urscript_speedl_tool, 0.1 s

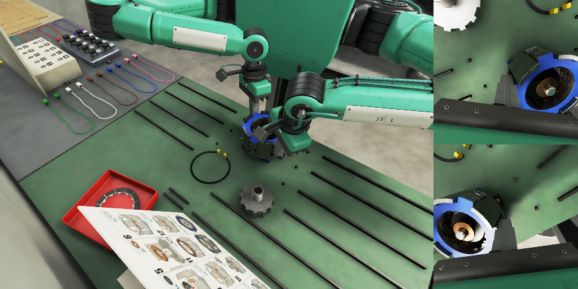R 96 505 560, 6 98 -17, -33 18 93, 0. L 146 505 418, -6 98 17, -33 -18 93, 0. Base. Camera 1418, -3 75 66, 100 3 0

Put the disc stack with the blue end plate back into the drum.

speedl(in_tool([0.005, 0.044, -0.006, 0.00, 0.00, 0.00]), a=5) # right
rq_move(254) # right
speedl(in_tool([0.000, -0.038, -0.003, 0.00, 0.00, 0.00]), a=5) # left
rq_move(255) # left
set_base([0.000, 0.000, 0.00])
